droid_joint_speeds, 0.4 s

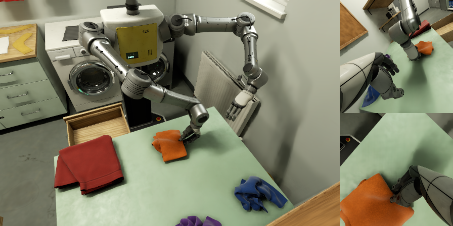R joints 88 1 -105 69 95 -64 -6, 562 108 839, -1 -68 -73, -1 73 -68, 4, tips 15 31 136, 25 50 134, 7 53 136, -11 51 132. L joints 57 86 -68 104 130 -39 -57, 593 374 991, 8 -15 -98, -43 89 -17, 50, tips 13 -18 134, 25 -84 135, 7 -84 135, -11 -84 132. Torso joints 784. Base. Camera 1065 -231 1748, -59 29 -75, 39 92 5

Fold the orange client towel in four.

[-0.03, -0.15, 0.01, -0.23, 0.02, -0.10, -0.09, 1.00, 0.000, 0.000, 0.000, 0.000, 0.000, 0.000, 0.000, 0.000, 0.000, 0.000, 0.000, 0.000, -0.01, 0.00, 0.01, 0.00, 0.02, -0.02, -0.03, 0.52, 0.000, 0.000, 0.000, 0.000, 0.000, 0.000, 0.000, 0.000, 0.000, 0.000, 0.000, 0.000, 0.000, 0.000, 0.000, 0.000]
